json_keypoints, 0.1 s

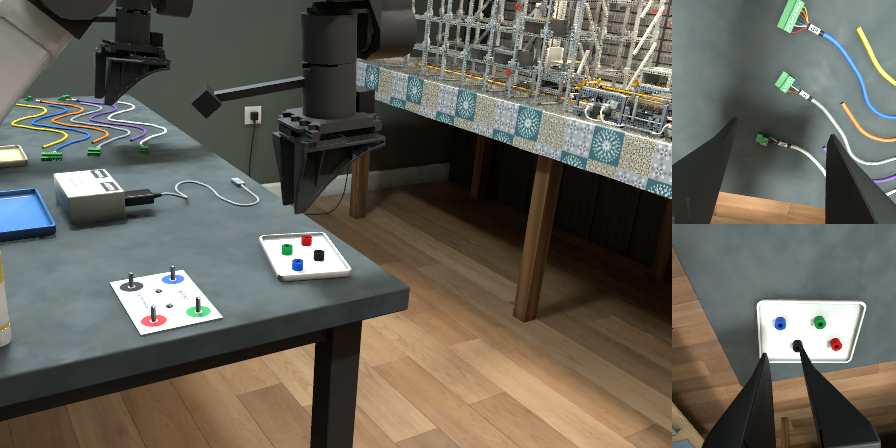R 471 -278 87, 6 1 -100, 1 100 1, 26. L 397 292 102, -10 -4 -99, 1 100 -4, 75. Camera 145 -902 325, 49 80 -35, 86 -50 5
{"right": {"points": [462.9, -278.8, 207.1, 470.3, -300.8, 87.1, 470.7, -254.7, 87.5]}, "left": {"points": [409.8, 296.8, 221.4, 398.0, 339.9, 100.3, 396.9, 245.0, 103.9]}}

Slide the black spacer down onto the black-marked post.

{"right": {"points": [484.8, -273.2, 184.2, 496.6, -296.0, 64.8, 497.3, -250.0, 64.9]}}
